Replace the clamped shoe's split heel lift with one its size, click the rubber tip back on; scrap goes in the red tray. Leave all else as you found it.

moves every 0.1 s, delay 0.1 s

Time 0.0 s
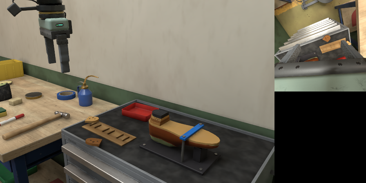C518 R445541415501600505445497584110e355492402

hold
B500495500
B500483500
B500468500
B500455500
B500448500
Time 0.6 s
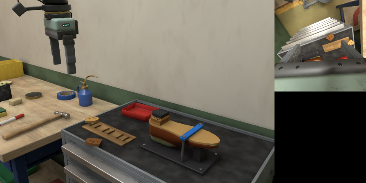C518 R452541409501600504445497584110e360492398

B500446500
B500450500
B500459500
B500473500
B500489500
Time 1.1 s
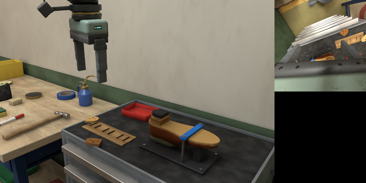C518 R473541391501600505445497584110e381492380

hold
hold
hold
hold
hold
R505505506499497499460
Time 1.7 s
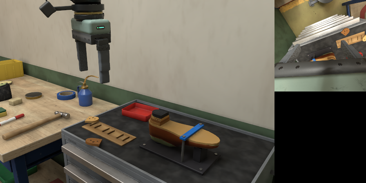C518 R473541391501600504445497584110e383492378

R512511514499491499460
R519517522497481497460
R523521527495471495487
R525523530493466495500
R527522531492465496500
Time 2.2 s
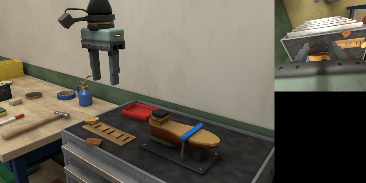C518 R481548399505600500424503565061e390493379

R528522532492465496500
R528521532492466497500
R527520532491466498500
R528520532490465498500
R528520533490465498500
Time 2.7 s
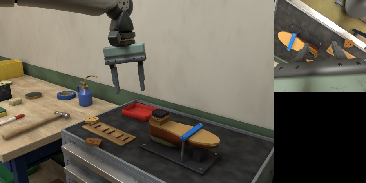C518 R496560417513599490401514502061e407497384

R527520533489466499500
R527520532488466500500e535518516
R527520531488467501500
R525521527489473501500
R519519523491479501500
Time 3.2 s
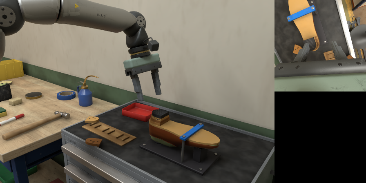C518 R512571435523595481422506438061e425506393

R512514515495488500500
R506509507499496500500
R502504502
hold
hold
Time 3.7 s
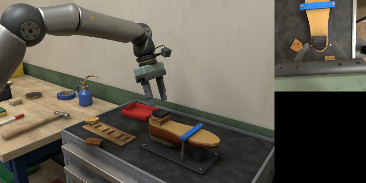C518 R518578442526594478436500423061e433512399

hold
R502506500
R503513499500501499500
R504518499500502499500
R503518499
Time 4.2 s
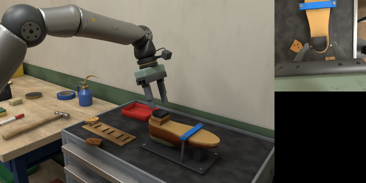C518 R519581442526594478435500424061e433513399

R503515499
R501510499
hold
R500501500
R500500500500500500468
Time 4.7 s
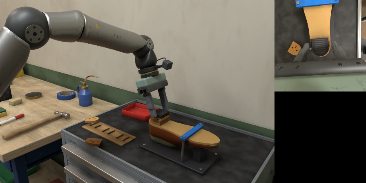C518 R520588441527594477434500425061e435514399

hold
hold
hold
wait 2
R500492500
R499484501
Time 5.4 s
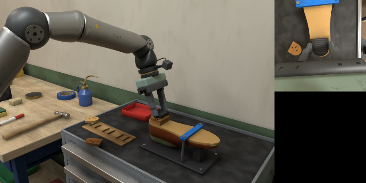C518 R520588441527594477434500425044e435514399

R496480506
R494486514500498501500
R489495527500495501500e500503508
R483505536500493500500e500504512
R483519537500492499500e500505514
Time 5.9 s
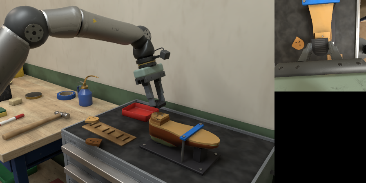C518 R517581448526594479437500422044e434514401

R486531532500492500500e503507513
R490541523500492500500e506508510
R493545515500492500500
R496545507500493500500
R499542503501494500500
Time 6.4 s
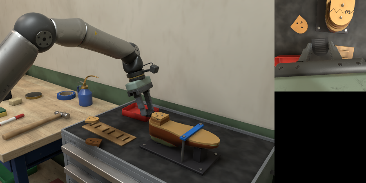C518 R510598463530594482449500414044e436518408

R499533502501495500500
R499523500500497500500
R500514500
R500510500
R500505500
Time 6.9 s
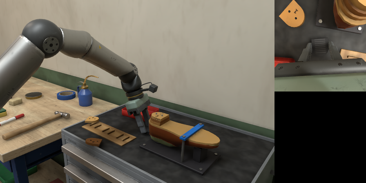C518 R509615464531594485456500410044e439521410

hold
hold
R500501500500500500517
hold
hold
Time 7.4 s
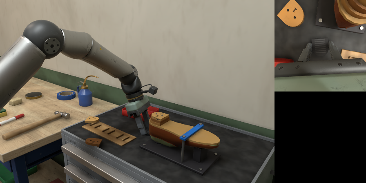C518 R509616464531594485456500410059e439522410

hold
R500495500500500500504
R500488500
R500477499500502500500
R501466499500505500500e494493494
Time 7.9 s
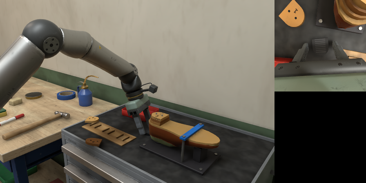C518 R509614464531594485456500410065e438521410

R502458497500507500500e494492493
R503455493500508500500
R506458486500508500500
R511465475500508501500
R516476466500508501500
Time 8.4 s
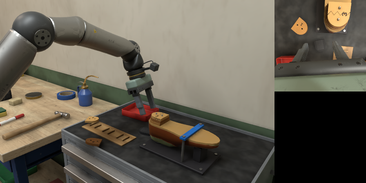C518 R511592461529594481445501417065e434516406

R519487461499509500500
R516499465499507500500
R511508476500504500500
R506511486
R502511495
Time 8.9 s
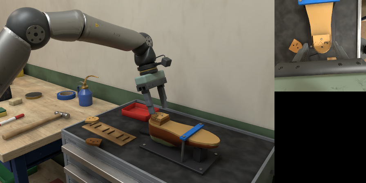C518 R519586443526594477434500425065e435514400

R501508499
hold
hold
R499500500500500500468
hold
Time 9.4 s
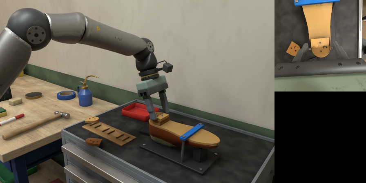C518 R520590441526594477434500425065e435515400

hold
hold
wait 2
R500490500
R500481501e499498497
R498484508500498500500
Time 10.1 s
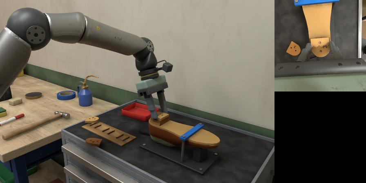C518 R520588441526594477434500425048e435514400

R496492516500495501500
R491497533500486503500
R489500545501477504500
R487506551502472503500
R487509551502471503500
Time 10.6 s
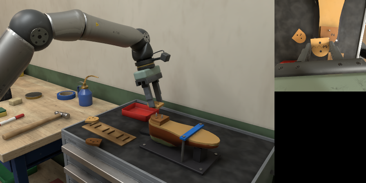C518 R516584455526595483451498413048e436516403

R486512551502471502500
R487515551502470501500e509513511
R487516550502470500500e510515512
R488518549502471499500e509515514
R487522548502471497500e508515515
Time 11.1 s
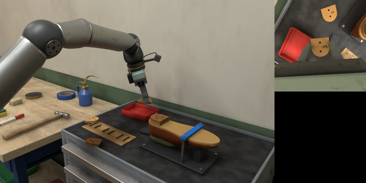C518 R509591483528596502506500400048e440522410

R488526545501472496500e508517514
R490532537501474496500
R493536527502478496500
R496532514502487498500
R499524504
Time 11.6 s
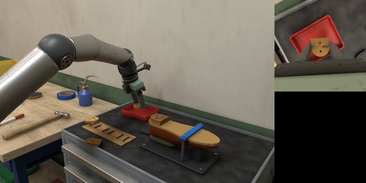C518 R503607505529594518554500416048e445532417

R500517500500499500500
R500511499
R500506499
hold
hold
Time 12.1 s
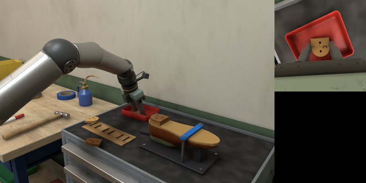C518 R503615506528594520558500418048e446534418

R500500500500500500510
hold
hold
hold
R500494500500500500507
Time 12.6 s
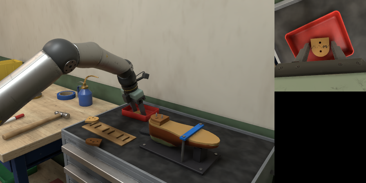C518 R503615506528594520558500418058e446534418

R500482500
R496475499500502500500
R491477497500505501500
R482483493499509501500
R472487488499513501500e482478494
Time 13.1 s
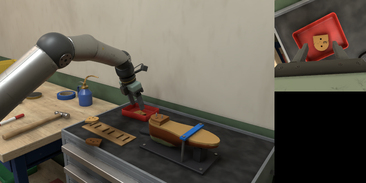C518 R500606505529594518553500415065e443530417

R464490486499516502500e479476493
R464494485500517502500e477477495
R463496486500517501500e476478496
R462497485499517501500
R463498485499517500500
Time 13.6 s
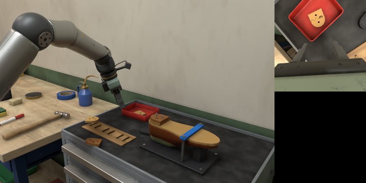C518 R480601498531595509525501403065e431517414

R463500486499517500500
R462500485499517500500
R463502485500516500500
R466504487500515499500
R472505489499512499500
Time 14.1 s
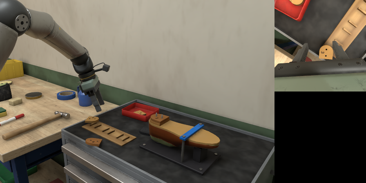C518 R460602489532595498493500400065e417508413

R480506492499507500500
R488505495500503500500
R494503498
hold
hold
